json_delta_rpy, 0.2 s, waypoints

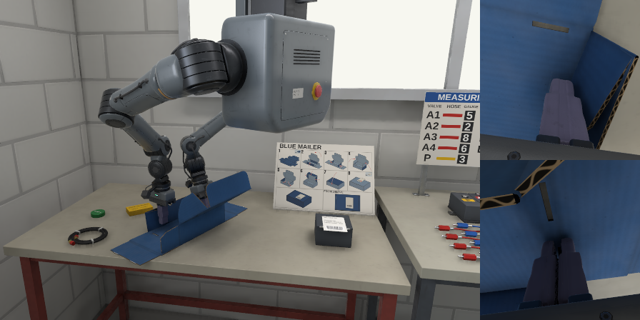R 404 -133 21, -35 -2 -94, 8 -100 0, 7. L 463 54 35, 0 0 -100, 100 5 0, 0. Base. Camera -551 823 599, 62 -74 -26, -77 -64 0

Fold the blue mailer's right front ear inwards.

{"right": {"position": {"x": -3.4, "y": -1.2, "z": -6.5}, "rotation": {"roll": -0.2, "pitch": -0.3, "yaw": 0.2}, "grip": 0.06}, "left": {"position": {"x": -0.7, "y": 0.1, "z": -0.2}, "rotation": {"roll": 0.0, "pitch": 0.1, "yaw": 0.0}}, "base": {"forward": 0.1, "left": 0.0, "turn_left": 0.0}}
